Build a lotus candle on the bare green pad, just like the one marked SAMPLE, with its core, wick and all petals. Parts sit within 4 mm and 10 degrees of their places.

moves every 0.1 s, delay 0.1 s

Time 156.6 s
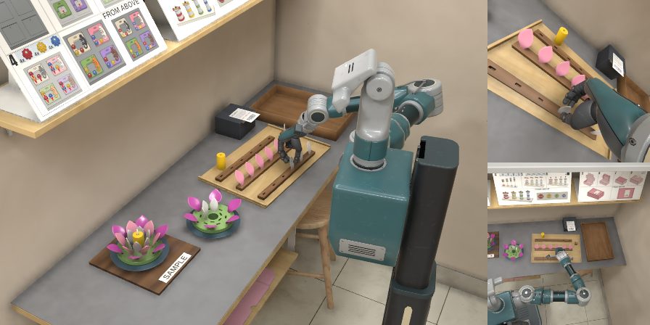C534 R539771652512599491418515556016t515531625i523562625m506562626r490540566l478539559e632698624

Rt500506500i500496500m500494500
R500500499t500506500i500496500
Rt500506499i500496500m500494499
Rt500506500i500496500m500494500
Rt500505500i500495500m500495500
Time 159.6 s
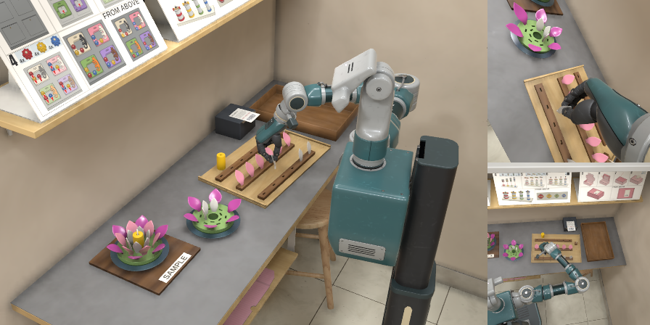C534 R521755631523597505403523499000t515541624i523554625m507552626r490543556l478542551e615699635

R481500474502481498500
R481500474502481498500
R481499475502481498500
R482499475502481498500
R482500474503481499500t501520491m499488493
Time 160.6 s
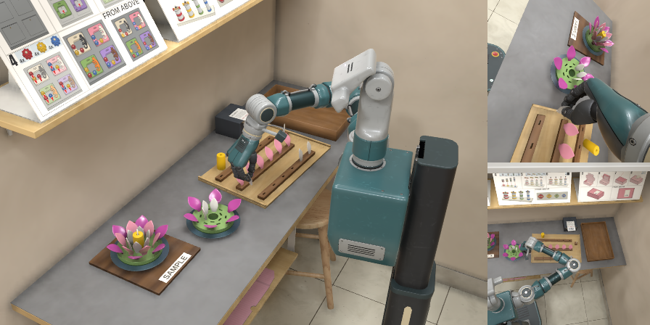C534 R501755607517594528427532440000t516541624i523553625m509552625r490543556l478542551e582702643

R483500474503481500500
R483500474503481500500
R483500475503481500500
R483499475503481501500
R483499475503481501500
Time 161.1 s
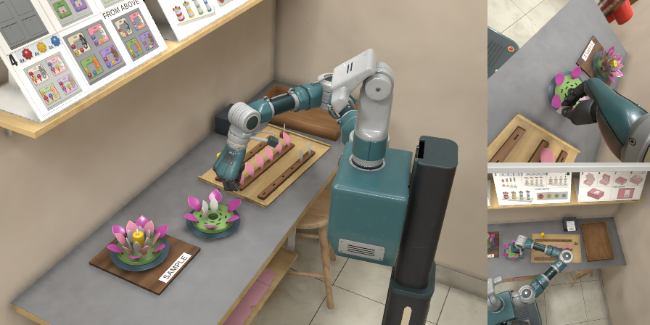C534 R491755595507592538451536420000t516541624i523553625m509552625r490543556l478542551e564702642

R483500475503481501500
R483500475503481501500
R483500475503481501500
R484502476503482501500e473498490
R487511480502484501500
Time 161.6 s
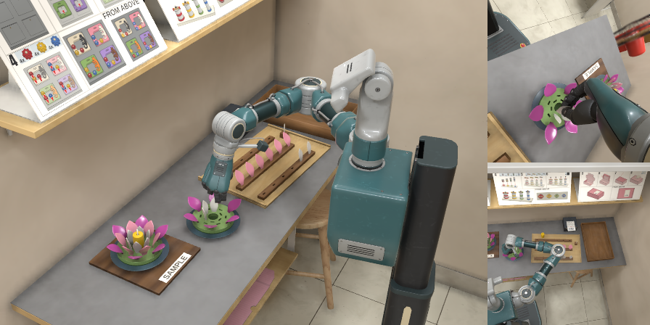C534 R481755583491590542480540410000t516541624i523553625m509552625r490543556l478542551e547703638

R490520485501488501500i498492497m496487493
R495526491501493501500
R498525496
R501516498
hold
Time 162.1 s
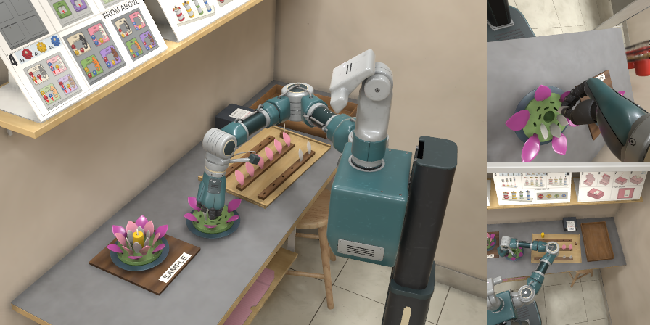C534 R476765576483589542496542409000t516541624i523554625m509552625r490543556l478542551e540707634

hold
R500499499
R500499499500499500500
R500501498501498498500
R500502497503498497500
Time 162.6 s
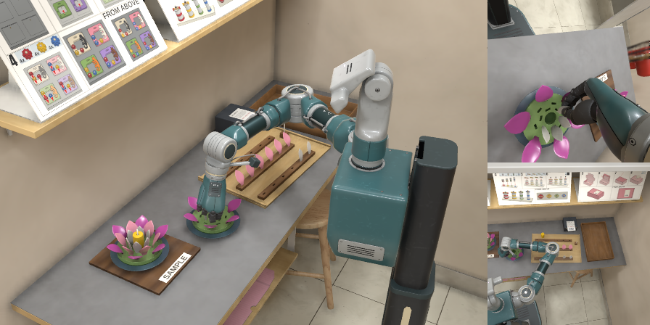C534 R476766577482589542497542409000t516541624i523554625m509552625r490543556l478542551e540707634

R500503497
R500503498
R501503498
hold
R503501497
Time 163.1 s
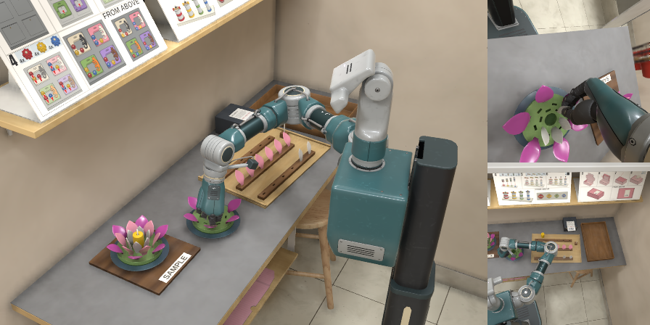C534 R476768576484588544499544410000t516541624i523554625m509551625r490543556l478542551e537708633

R503500498499500499500
R502499501494500496500
R499498504488501493500
R497498506485502492500
R496498507485502492500
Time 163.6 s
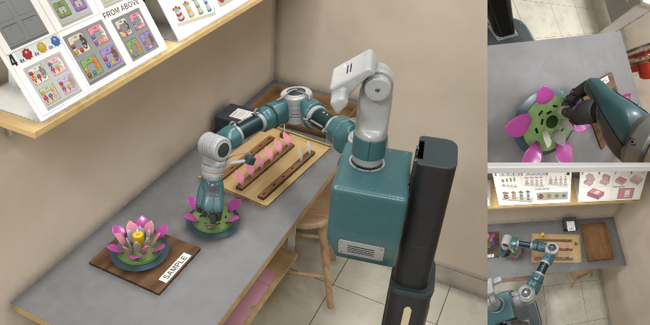C534 R476768576490594534501534406000t516541624i523554625m508551625r490543556l478542551e539709634

R495499507485502492500
R496500506486501492500t501521492m496487492
R497501504491500495500
R499501501497500498500
R500501499
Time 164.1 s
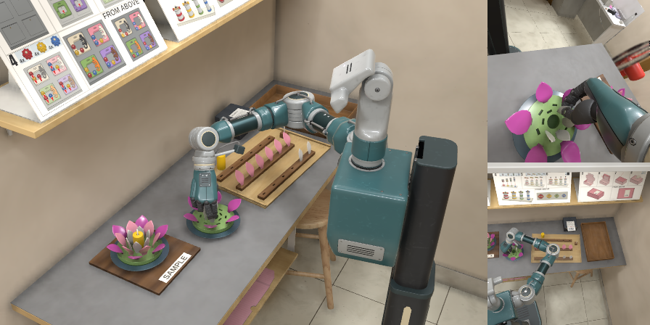C534 R474768579502599512502512401000t516540625i523553625m509551625r490543556l478542551e541713634

hold
hold
hold
R501501499
R500502499
R500503499
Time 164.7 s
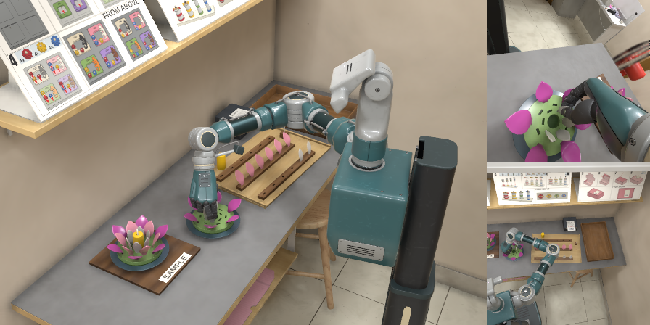C534 R474768579502599513502513401000t516540625i523553625m509551625r490543556l478542551e541713634

R501502499t500516494i499494498m496489494
R501501499t500506498i500498499m499496498
Rt500499500i500501500m501500500
Rt501498500i500501500m503501500
Rt500498500i500502500m501502500
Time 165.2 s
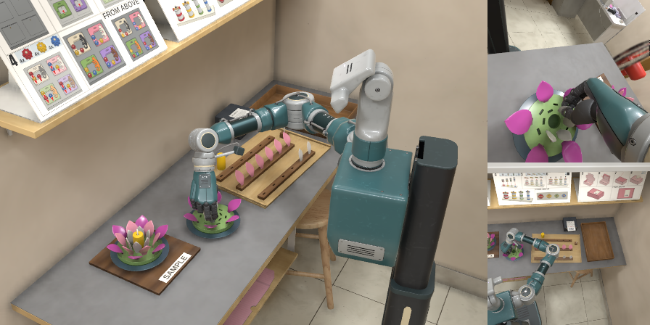C534 R474769579502599513502513401000t516539625i523554625m508552625r490543556l478542551e541713634

Rt500498500i500503500m501503500
Rt499496500i500505500m501507500r500499501l500499501
Ri500503500m500506500r500497503
Rt499498499m499504500r500498506l500498505
Rm499501500l501499504
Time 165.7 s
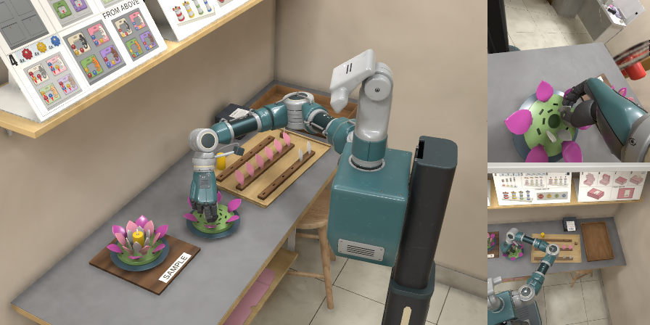C534 R474769579502599513502513401010t516534625i523559625m509559625r490541558l478541552e541713634

R501498498m498500500r500500503l501498504e499496500
R501490496r500500502l501499504
R500480494r500500502l500500504
R500471493r500500502
R502467496500501500500r500500502
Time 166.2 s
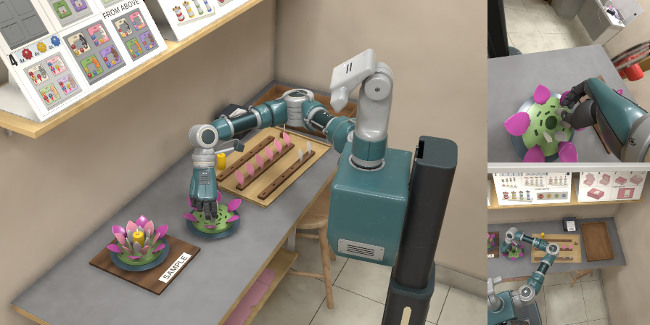C534 R474764578502599513502513401010t515534624i523559625m507559625r490540563l479539559e540711634

R507471504500505500500r500500502
R513479513500509500500r500500502
R518488522500514500500
R522495527500518500500e540493515
R525500530500519500500
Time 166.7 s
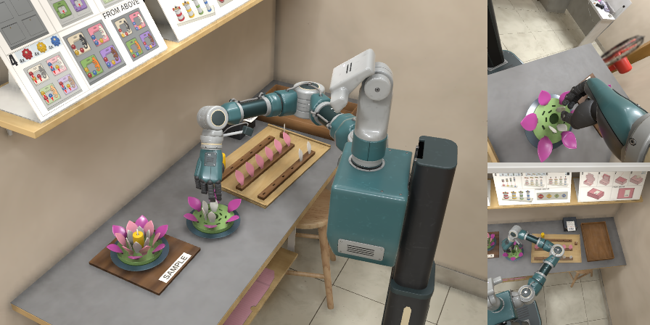C534 R480753584504599512486513402010t515534624i523559625m507559625r490540566l478539560e548706638

R525500530500519500500
R524500530500519500500
R524499530500520500500
R525499530500520500500
R525500530501519500500
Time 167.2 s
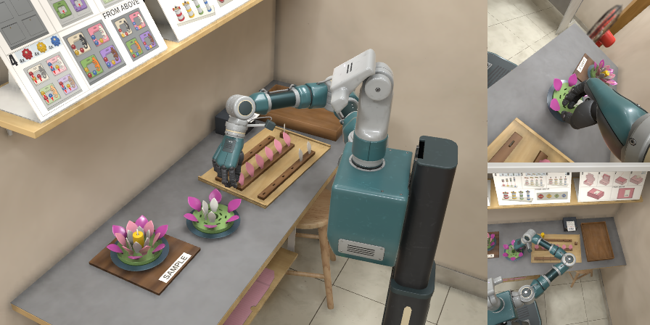C534 R493753600508599510453512413010t515534624i523559625m507559625r490540566l478539560e572704643

R525500530501519499500
R524499530500519500500t500498500i500502500m500502500
R525499530500519500500
R525500530500519500500t500497500i500503500m500503500
R525500530501519500500
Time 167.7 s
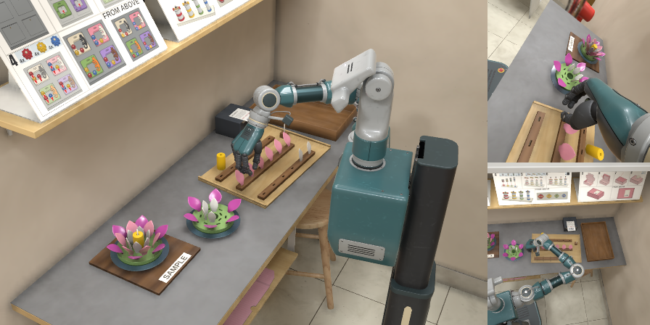C534 R506753616511599507426513434013t515533624i523561625m507561625r490540566l478539560e595702642

R524499530501519500500
R525499530500520499500
R525499530500520500500e533496487
R525500530501519500500e531497486
R525499530501519500500e527497486
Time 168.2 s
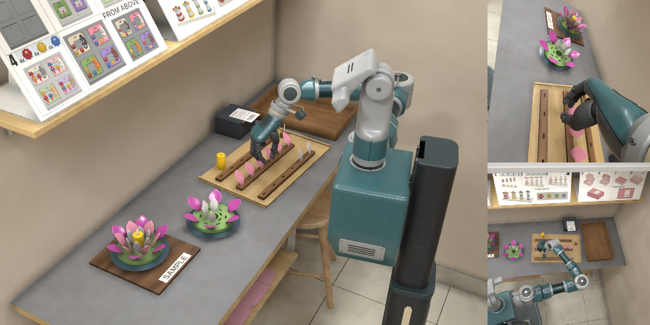C534 R519753632513599503408513463016t515531624i523562625m507563625r490540566l478539560e613698636

R525499530500519500500e525497486
R525499530500519500500
R524500530500519500500
R524500531501520499500
R525499531501520499500
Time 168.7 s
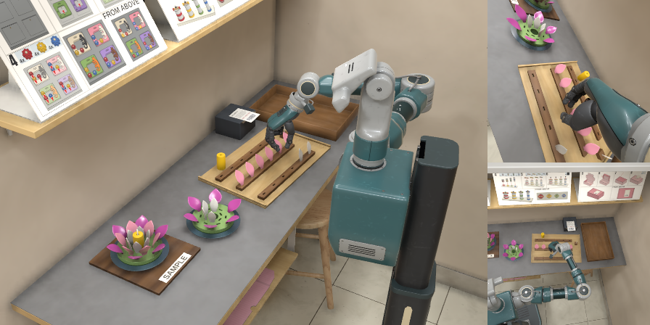C534 R531753648513599498401513497016t515531624i523562625m507563625r490540566l478539560e626697628

R525499530500519500500
R525499530500519500500
R525500530501519500500e511501491
R524499530501519500500e508500493
R524499530500519500500e508498493
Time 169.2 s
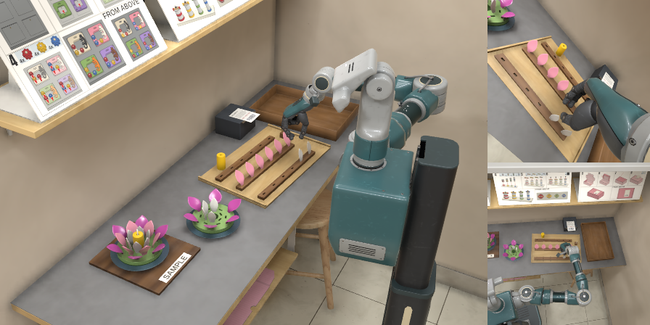C534 R544753664513599494406514531016t515531624i523562625m507563625r490540566l478539560e633695622

R522502528500518499500e504496496
R519505524501516499500e503498497
R514517515501511500500
R509527507500506500500
R504521502
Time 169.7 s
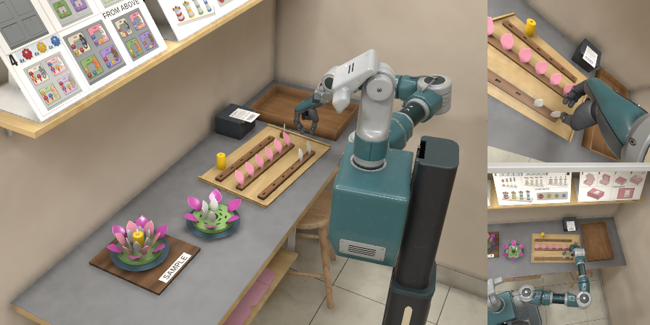C534 R554758676511599491418514555016t515531624i523562625m507563625r490540566l478539560e636694620

hold
hold
hold
hold
R500504499
R500508498
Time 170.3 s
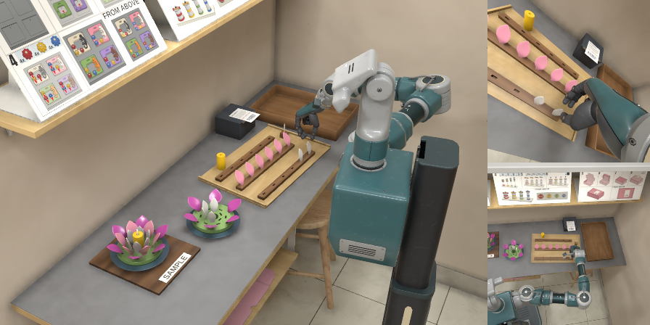C534 R555762676511599491418514556016t515531624i523562625m507563625r490540566l478539560e635693620

R500511498
R500513498501500499500
R501513498
R501512497
R501509498
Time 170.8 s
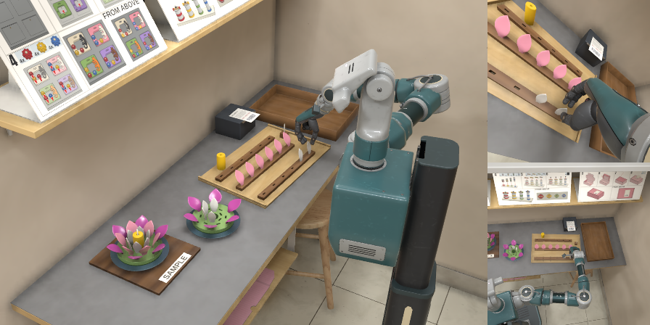C534 R555767676512599491418515556016t515531624i523562625m507563625r490540566l478539560e635693621

R501507498
hold
hold
hold
Rt500504500i500495500m500495500
hold
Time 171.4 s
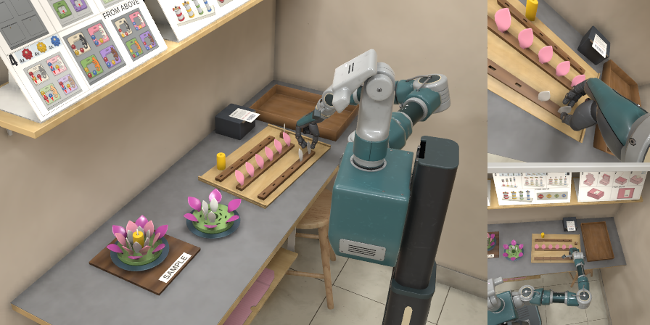C534 R556771675512599492418515556016t515531624i523562625m507563625r490540566l478539560e634693621

Rt500504500i500495500m500495500
Rt500504500i500495500m500495500
Ri500495500m500495500
Rt500504500i500494500m500495500
Rt500504500m500495500
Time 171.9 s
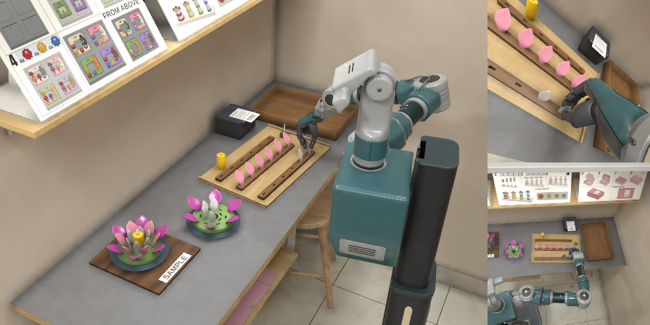C534 R556771675512599492418515556003t515537624i523555626m507555625r490540566l478539560e634693621

Rt500501500m500499500
Rt500507497i499496498m499497498r500500499l501500499
Rt501516494i498493497m499494496r500500497l501500497
Rt502521491i498491495m499491494
Rr500500497
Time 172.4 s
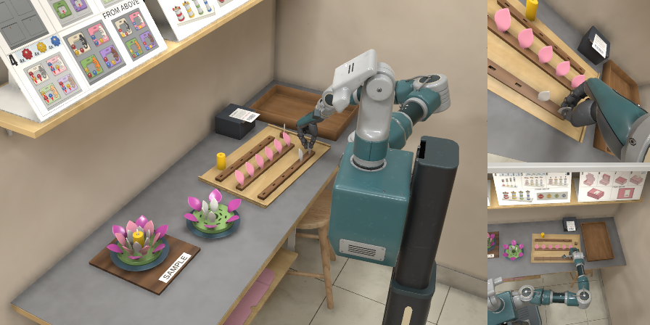C534 R556771675512599492418515556000t515539624i523552625m506552625r490540565l479539559e634693621

R499498499i498490496m499490495r500500497l500500498
R499496499l500500498
R500493499r500500497l500500498
R500489499r500500497l501501498
R500486499
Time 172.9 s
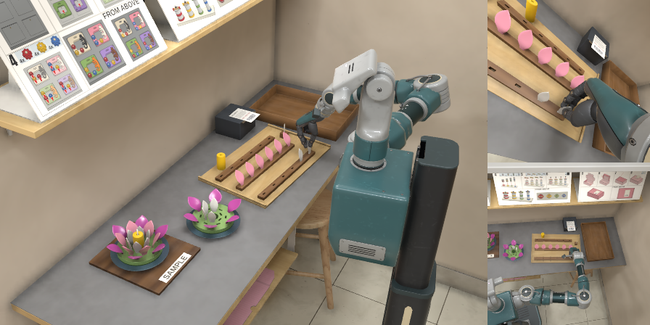C534 R556769676512599492418515556000t515540623i525551625m506552625r490540561l479540555e635693621

R500484498r500501498l500501498
R500487498
Re502504499
R499498499t503519492i496489495r499501498l500501498
hold
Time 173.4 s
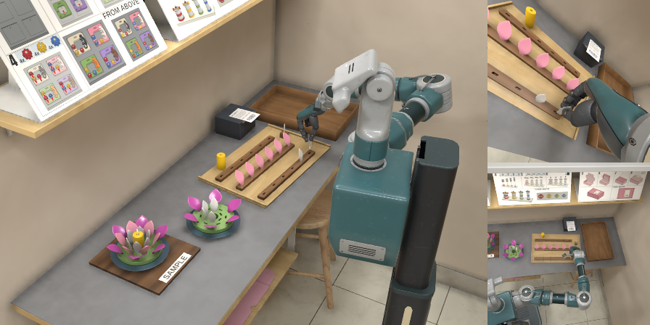C534 R556763675512599492418514556000t515540624i525551625m506552625r490541558l479541552e636693620

hold
Rm499491495r500502499
hold
R499499499
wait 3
R497486496500497500500
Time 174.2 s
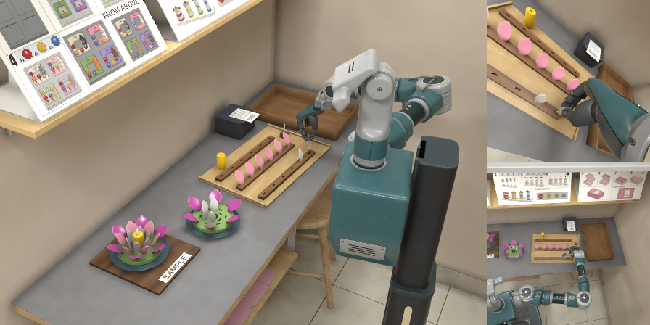C534 R556763675512599492418515556000t515540624i523551625m506552625r490543556l478542551e636694620

R495473492500494499500
R491468486500489499500
R488471482500484498500
R485481480500481498500
R484493479500480498500
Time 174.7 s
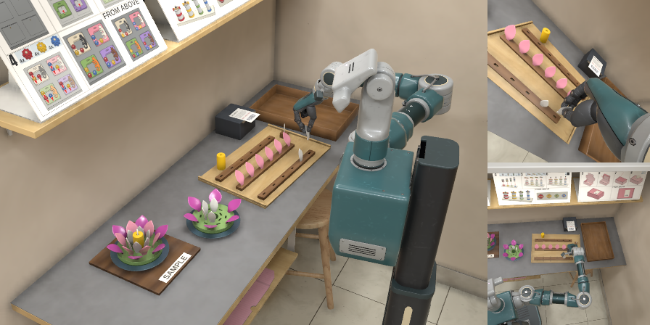C534 R552750670515599494410516540000t515540624i523551625m506552625r490543556l478542551e636693620

R483499478501480498500
R484500478501480498500
R484500477501480498500
R484500478501481498500
R484499478501481498500e490508509
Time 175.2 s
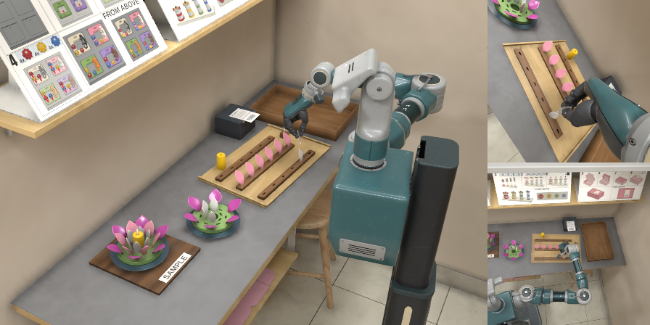C534 R543750660519598502402519506000t515540624i523551625m506552625r490543556l478542551e632694623

R485500478501480499500e488506509
R485500478501480499500e488504509
R485500477501480498500
R484499477502480499500
R485500478502480499500
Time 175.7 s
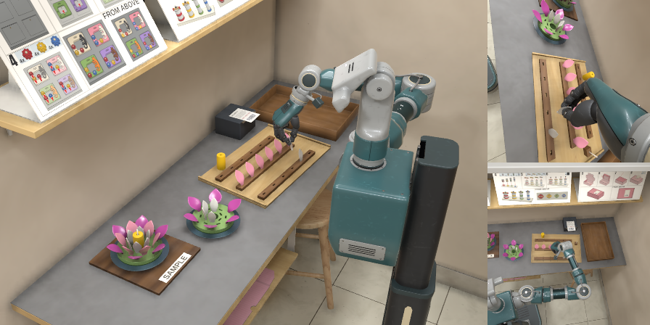C534 R535750649519597511407522471000t515540624i523551625m506552625r490543556l478542551e626696628

R486500478501480499500
R485499477501480499500
R485500477502481499500
R485500477502481499500
R486500478502480500500
